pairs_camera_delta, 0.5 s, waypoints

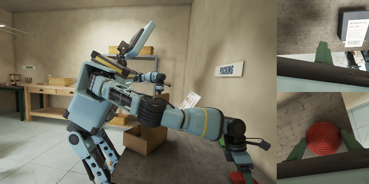R 408 331 502, 27 96 0, -34 10 -94, 88. L 203 64 1263, -5 99 12, -46 8 -88, 0. Base. Camera 391, 5 -99 -12

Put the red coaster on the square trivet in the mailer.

R: position x=-36 y=-109 z=-15 rotation rx=+0.1 ry=+0.0 rz=+0.0 grip=-6 | L: position x=+0 y=+0 z=+0 | base forward=+0 left=+0 turn_left=+0.0
